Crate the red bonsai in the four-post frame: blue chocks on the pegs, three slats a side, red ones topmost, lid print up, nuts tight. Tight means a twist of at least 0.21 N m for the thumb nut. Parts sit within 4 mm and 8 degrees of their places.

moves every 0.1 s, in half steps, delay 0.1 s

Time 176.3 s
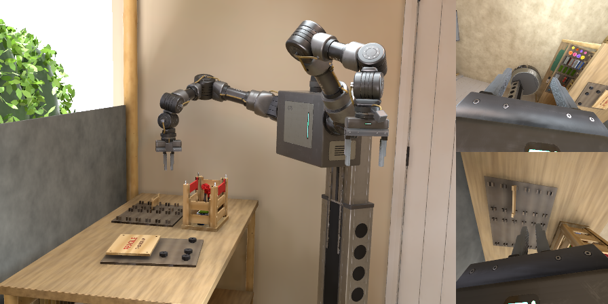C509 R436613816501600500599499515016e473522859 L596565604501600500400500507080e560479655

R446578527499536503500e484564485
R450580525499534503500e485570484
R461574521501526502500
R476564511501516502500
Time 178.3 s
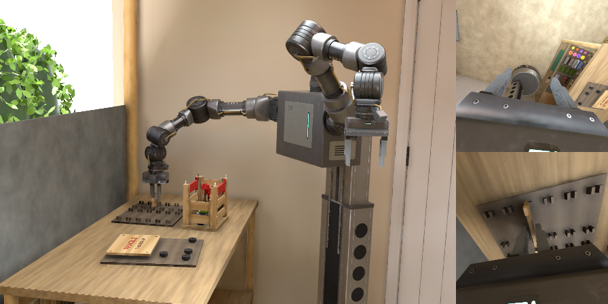C509 R422648823500600500598500482010e467546850 L596565604501600500400500507080e560479655

hold
hold
hold
R501472502
R501444502
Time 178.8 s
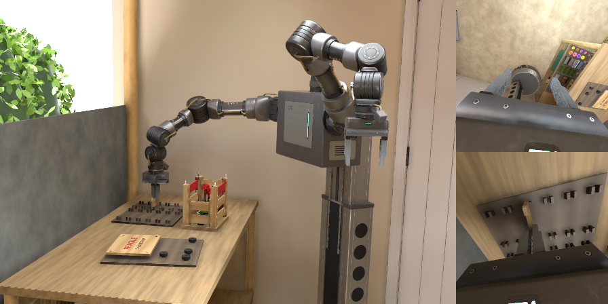C509 R422648823500600500598500482005e467545851 L596565604501600500400501507080e560479655

R499422498
R506420493499498498500
R519424476501486497500
R534432455502474499500
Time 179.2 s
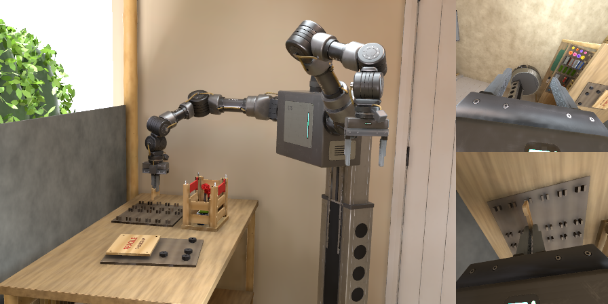C509 R422635823500600499598500483005e468538853 L596565604501600500400501507080e560479655

R544438441500464500500
R548438435500462500500
R548440435499462498500
R548440435499462498500
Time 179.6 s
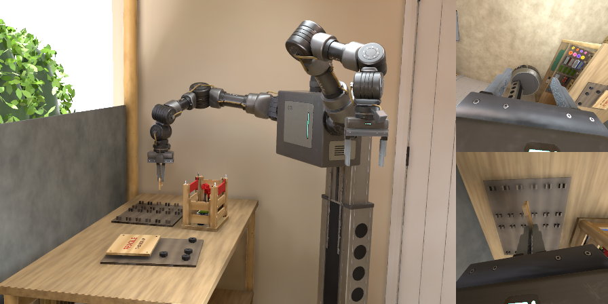C509 R431620810499600500600501508005e469527852 L596565604501600500400501507080e560479655

R548440435499460498500e502452471
R548442435500462500500
R548446435500462500500
R548452435500462500500
